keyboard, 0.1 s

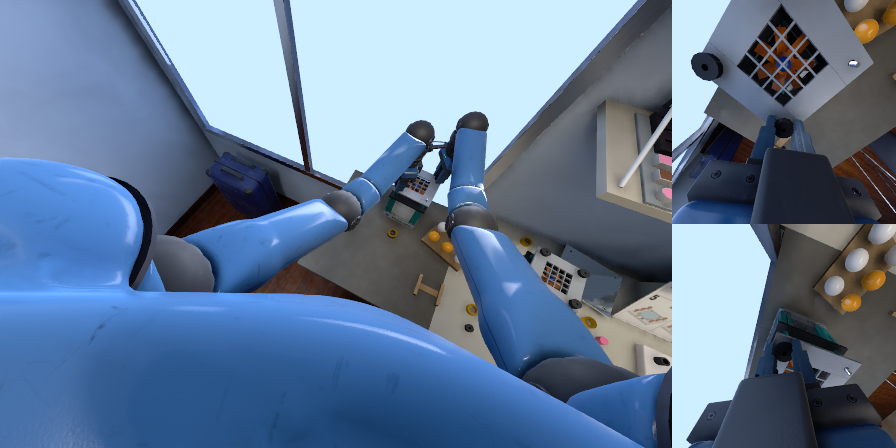R 381 661 525, 0 100 0, 1 0 -100, 24. L 229 662 492, 0 100 0, 2 0 -100, 25. Base. Camera 871, 0 89 45, 100 0 0

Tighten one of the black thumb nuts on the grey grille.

R> e12 x23 L> e12 x6
